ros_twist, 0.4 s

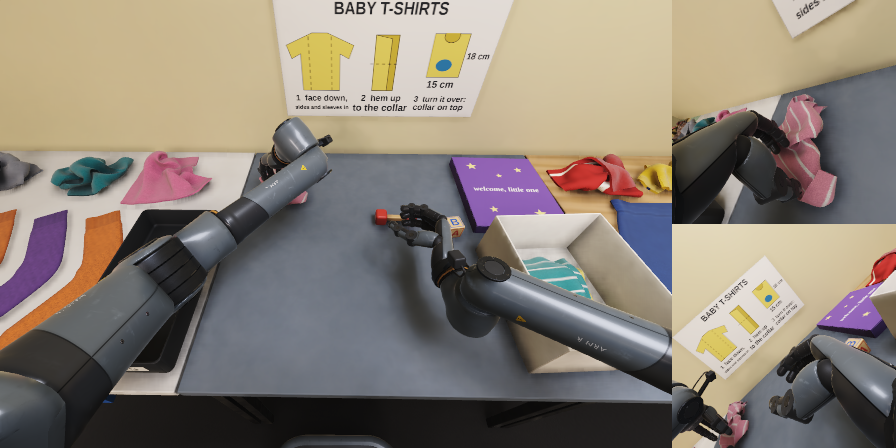R 535 -135 131, 63 75 -17, 77 -64 1, 30, tips 17 23 123, 26 70 125, 6 70 125, -15 70 121. L 739 143 54, 0 0 -100, -75 -66 0, 50, tips 17 -14 124, 27 -79 125, 6 -80 125, -16 -80 121. Base. Head 0 49. Camera 128 0 578, 66 0 -75, 0 -100 0

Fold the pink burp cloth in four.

right_twist: {linear: {x: 0.000, y: 0.000, z: 0.000}, angular: {x: 0.00, y: 0.00, z: 0.00}}
right_gripper: {position: 0.030}
right_thumb: {thumb_x: 0.000, thumb_y: 0.000, thumb_z: 0.000}
right_index: {index_x: 0.000, index_y: 0.000, index_z: 0.000}
right_middle: {middle_x: 0.000, middle_y: 0.000, middle_z: 0.000}
right_ring: {ring_x: 0.000, ring_y: 0.000, ring_z: 0.000}
left_twist: {linear: {x: 0.002, y: 0.001, z: -0.025}, angular: {x: 0.00, y: 0.00, z: 0.00}}
left_gripper: {position: 0.050}
left_thumb: {thumb_x: 0.000, thumb_y: 0.000, thumb_z: 0.000}
left_index: {index_x: 0.000, index_y: 0.000, index_z: 0.000}
left_middle: {middle_x: 0.000, middle_y: 0.000, middle_z: 0.000}
left_ring: {ring_x: 0.000, ring_y: 0.000, ring_z: 0.000}
cmd_vel: {linear: {x: 0.000, y: 0.000}, angular: {z: 0.000}}
head: {pan: 0.00, tilt: 0.00}
